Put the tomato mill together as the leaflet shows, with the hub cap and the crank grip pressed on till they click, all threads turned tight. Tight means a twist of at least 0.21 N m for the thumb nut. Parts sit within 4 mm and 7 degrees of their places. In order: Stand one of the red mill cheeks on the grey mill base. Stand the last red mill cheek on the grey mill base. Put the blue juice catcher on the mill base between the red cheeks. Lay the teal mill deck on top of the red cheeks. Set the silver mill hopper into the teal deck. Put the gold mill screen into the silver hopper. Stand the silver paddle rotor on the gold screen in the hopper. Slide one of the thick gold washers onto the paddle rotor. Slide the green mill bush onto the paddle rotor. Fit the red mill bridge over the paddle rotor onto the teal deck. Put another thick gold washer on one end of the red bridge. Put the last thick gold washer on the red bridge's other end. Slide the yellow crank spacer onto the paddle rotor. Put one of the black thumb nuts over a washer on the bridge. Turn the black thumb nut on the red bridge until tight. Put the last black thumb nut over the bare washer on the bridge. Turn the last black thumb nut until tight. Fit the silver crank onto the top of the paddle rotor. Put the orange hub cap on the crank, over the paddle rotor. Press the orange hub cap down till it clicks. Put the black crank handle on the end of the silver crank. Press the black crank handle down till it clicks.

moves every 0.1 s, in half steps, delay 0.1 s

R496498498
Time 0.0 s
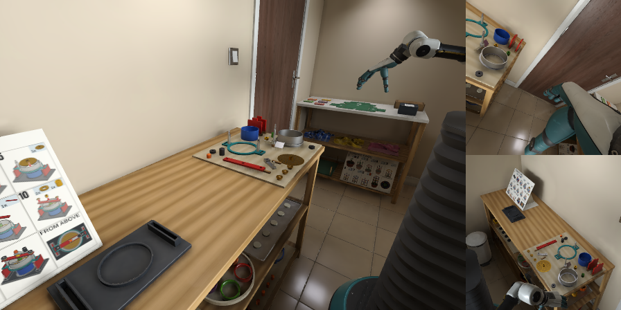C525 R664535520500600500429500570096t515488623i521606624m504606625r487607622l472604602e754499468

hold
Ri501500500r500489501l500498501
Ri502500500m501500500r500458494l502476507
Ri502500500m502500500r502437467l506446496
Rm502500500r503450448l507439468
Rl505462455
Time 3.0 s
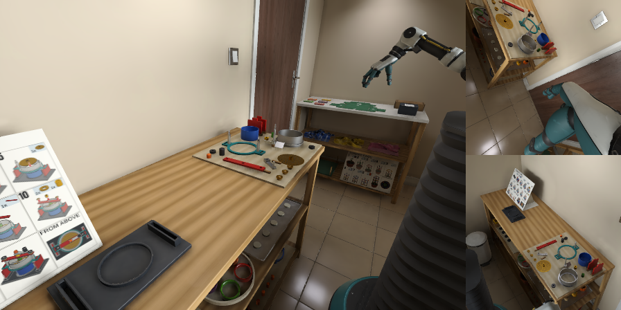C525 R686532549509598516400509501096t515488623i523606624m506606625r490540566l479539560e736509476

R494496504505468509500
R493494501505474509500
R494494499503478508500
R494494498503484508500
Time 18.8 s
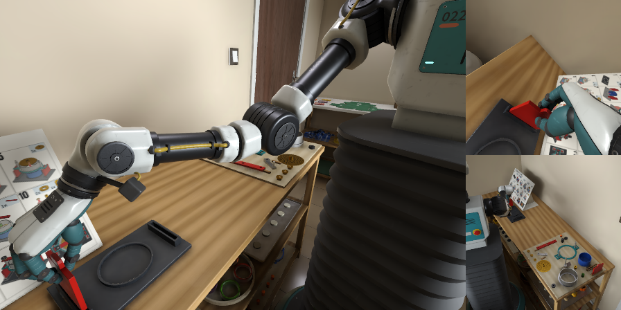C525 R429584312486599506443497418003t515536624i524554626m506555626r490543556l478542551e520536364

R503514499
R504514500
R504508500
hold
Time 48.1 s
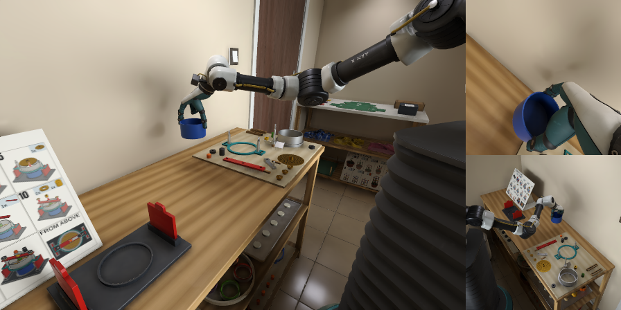C525 R462561452501600500411501546091t515496624i524602625m506601625r490543556l478541551e564524436

B505509537
B507514553
B509517562
B508516562
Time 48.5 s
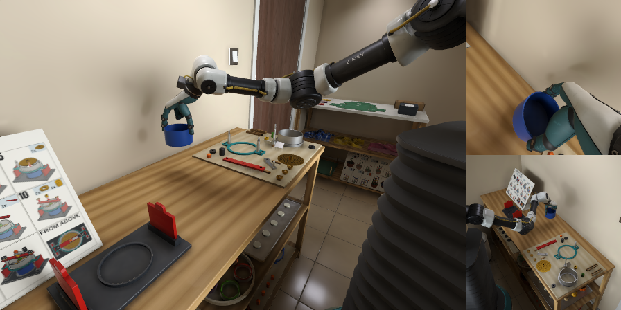C525 R448561423501600500406501533091t515496624i524602625m506601625r490543556l478541551e552524421

B507514555
B505511542
B503506523
B502502512
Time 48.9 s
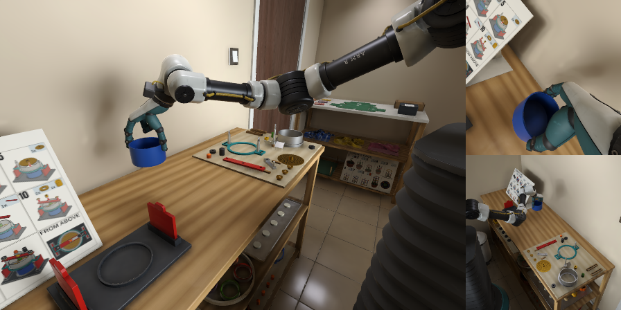C525 R438560393501600500402501521091t515496624i524602625m506601625r490543556l478541551e542524405

B504503519
B508508537
B511511554
B513513562
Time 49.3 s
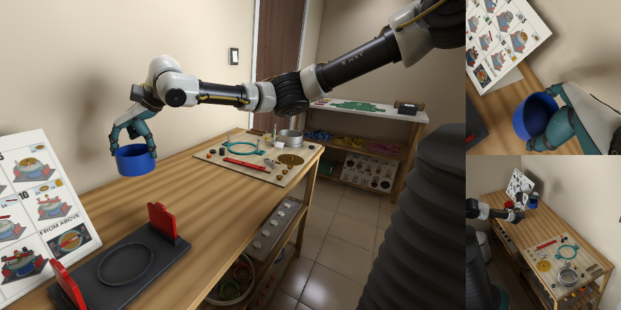C525 R431560367501600500400501509091t515496624i524602625m506601625r490543556l478541551e534524393

B513514562
B511512553
B508508540
B504504521
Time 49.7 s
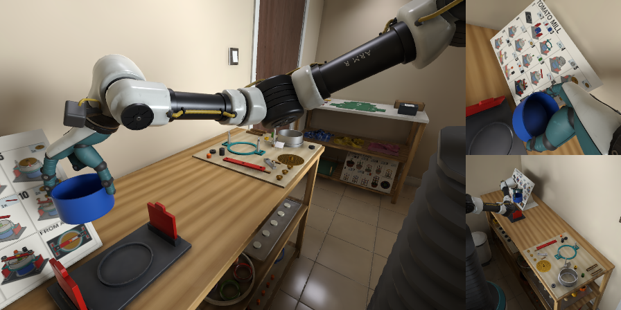C525 R427560331501600500400501495091t515496624i524602625m506601625r490543556l478541551e524524371

hold
hold
hold
hold
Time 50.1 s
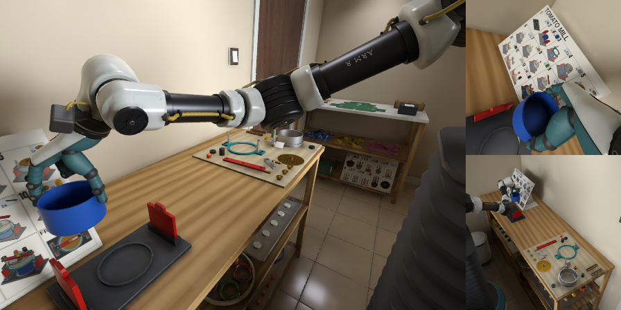C525 R427561333501600500400501495091t515496624i524602625m506601625r490543556l478541551e524524370

hold
hold
hold
hold
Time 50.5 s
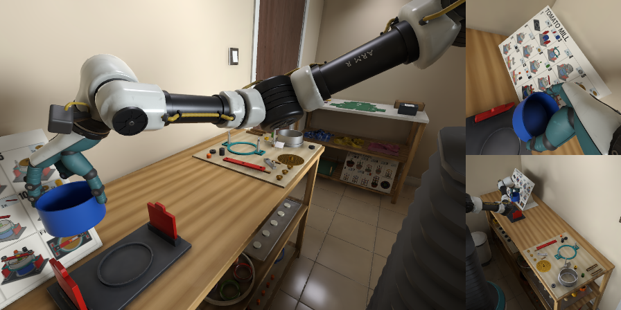C525 R427561332501600500400501495091t515496624i524602625m506601625r490543556l478541551e524524369

R521514502500496500500
R539536501500494500500
R556556502500492500500
R561564505499490502500
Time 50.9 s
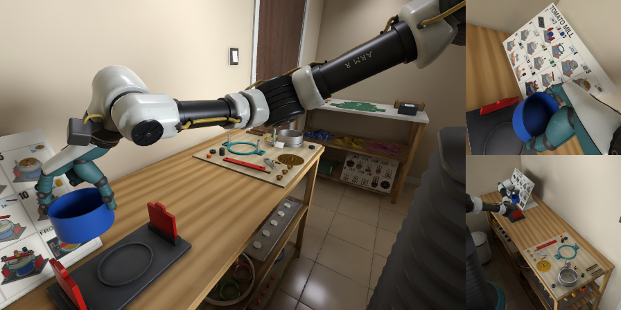C525 R433568332501600500400501492091t515496624i524602625m506601625r490543556l478541551e527524377

R559566504500490500500
R550560504498490499500
R535554500t501516502i499490503
R520544500
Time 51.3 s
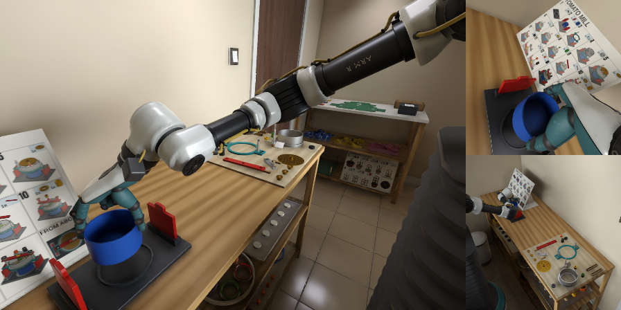C525 R443581333500600500401500485091t515496624i524603625m506601625r490543556l478541551e533525385

R509526499
R503506499500498500500
hold
hold
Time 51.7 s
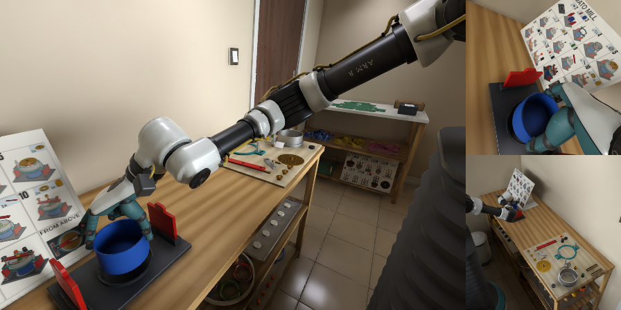C525 R444585333501600499401500484092t515494624i524602625m506600625r490543556l478541551e535528384

hold
hold
R500496500
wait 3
R503508499497502501500
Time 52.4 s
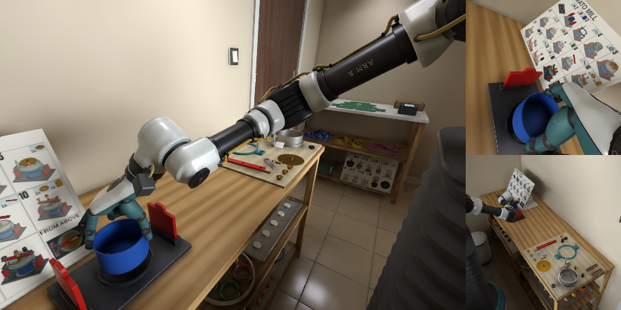C525 R444585333501600500401500484092t515494624i524602625m506600625r490543556l478541551e535528384

R503520497496502500500
R503522497
R501514498
R503512499
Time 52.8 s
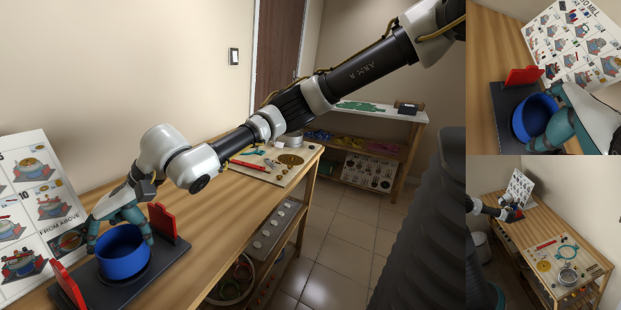C525 R444590333501600497401500485092t515494624i524602625m506600625r490543556l478541551e536531382

R502510501
hold
R503498499
hold
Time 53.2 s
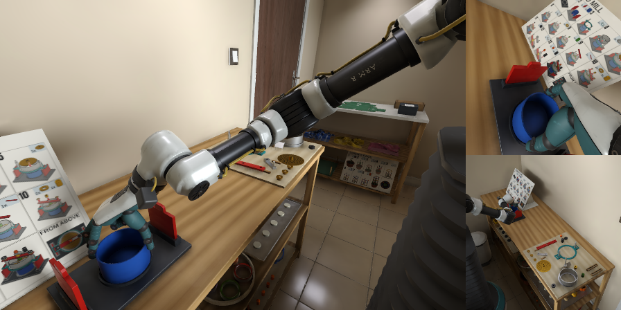C525 R444591333500600497401500485092t515494624i524602625m506600625r490543556l478541551e537532381

hold
R501498498t500509501i500495501m500496500
R501500498t500501500i500499500m500500501
Rt500498500i500502499m500502500
Rt500496500i500503499m500504500
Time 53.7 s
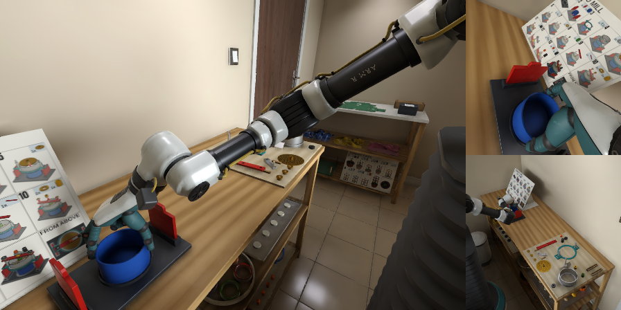C525 R444592333500600497401500485095t515493624i524603625m506602626r490543556l478541551e537533381

R502498501t500493499m500505500r500499502l500499501
R502492501i500502500m500504500r500500504l500498505
R503470499t500498499r500499504l500499504
R500444500t500501500r500497504
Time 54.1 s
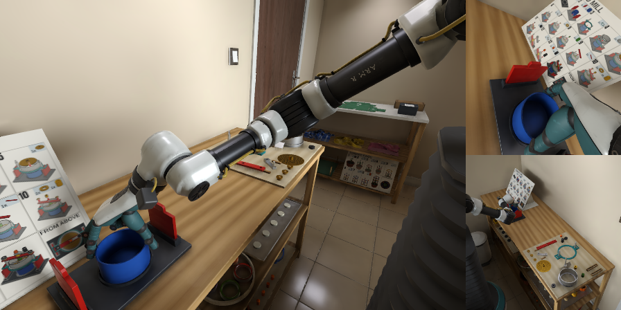C525 R444588333500600497401500485096t515487623i524607624m506606626r490542560l478540555e536531382

R485424504503498493500i500499500r500498504l501499504
R471418511507496483500t500511502i500494502m500494500r500499505l501499505
R464428513508494482500t500518502i500485501m500488500
R469450511507494483500t500516501i500485501m500489500
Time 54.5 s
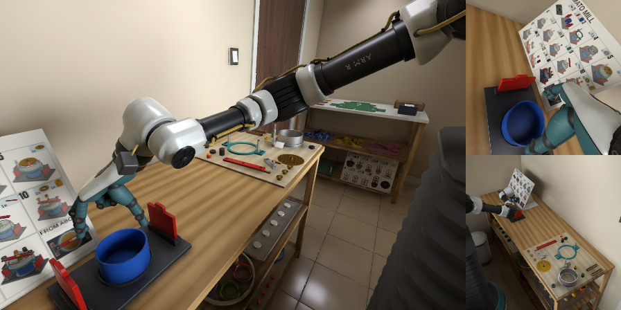C525 R438574336510599502402511483081t515501625i524595626m506598626r490540565l479539559e529522381

R482474505505496489500t500512500m500489500
R497488501t500512500i500490500m500489500
Rt500516500i500489500m500488500
Rt500514500i500489500m500488500
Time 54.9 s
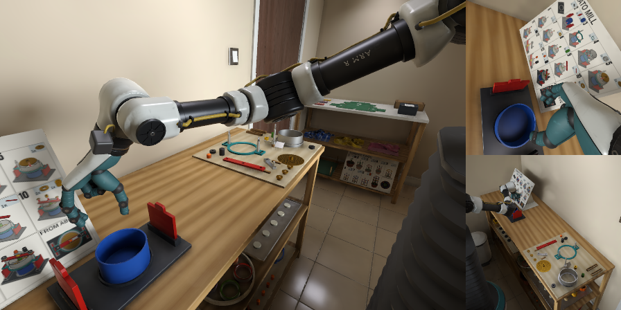C525 R437572336514599503403514481055t515515625i524583626m506585626r490540566l479539560e526522377

Rt500510500i500489500m500488500
Rt500502500i500490500m500488500
Rt500502500i500494500m500494500
Rt500499500m500499500
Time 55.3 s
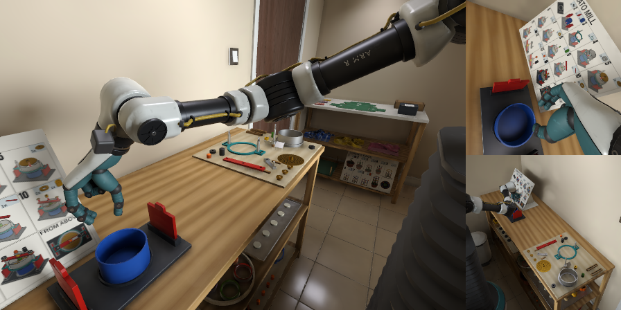C525 R437572336514599503403514482033t515523625i524571626m506572626r490540566l479539560e526522377

Rt500505499i500497499m500498499l500500499
Rt500502499l500500499 B499499495
Rt500507499i499495499m500495499r500500499l500500498 B497494482
Rt500498500i500501500m500501500r500500501l500500501 B493488464
Rt500498501m500500501r500500501 B490484448
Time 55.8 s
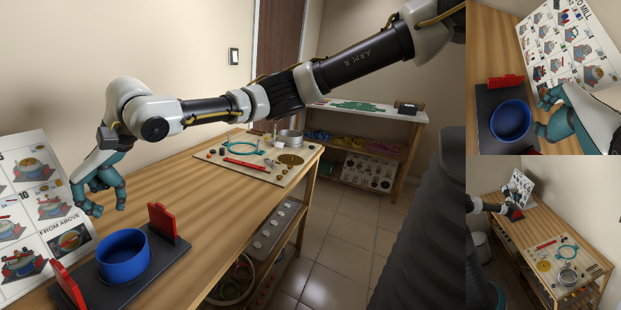C525 R437572352514599503402514488027t515527624i523568625m506569625r490540566l479539559e528522385

B488481439
B488481438
B489483446
B492488460
